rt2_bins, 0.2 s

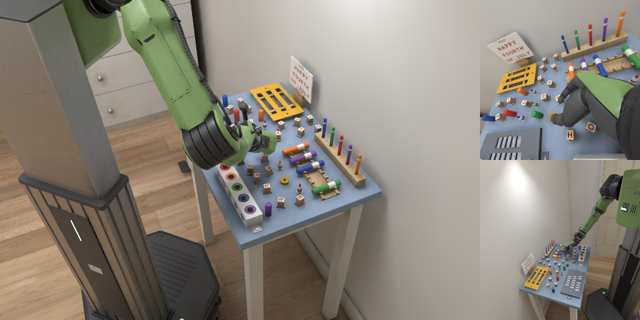R 291 -330 79, 50 60 -62, 50 -79 -36, 17, tips 15 24 125, 15 69 125, 7 43 73, -10 40 66. Base. Camera -619 -710 927, 66 31 -69, 39 -92 -4

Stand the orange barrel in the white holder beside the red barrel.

0 143 118 126 112 144 99 209 128 128 128 128 128 128 128 128 129 128 128 128 128 128 128
